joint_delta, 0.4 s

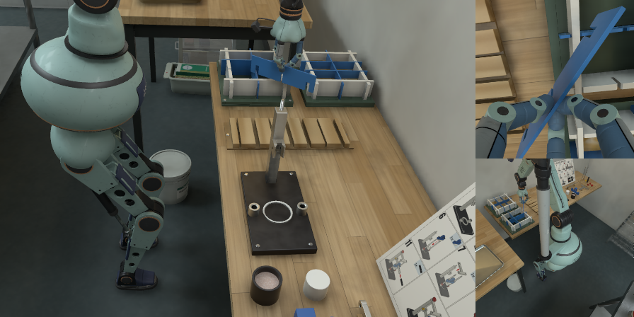R joints 4 28 105 0 39 -56, 474 -39 917, 1 -1 -100, 62 79 0, 0, tips 0 -9 146, 5 5 145, -5 5 145. Torso joints 280. Base. Camera 156 -1203 1556, 14 76 -64, 99 -12 7

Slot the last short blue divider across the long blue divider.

R408454594480456342532t500526482i471482473m529482472 B500500500
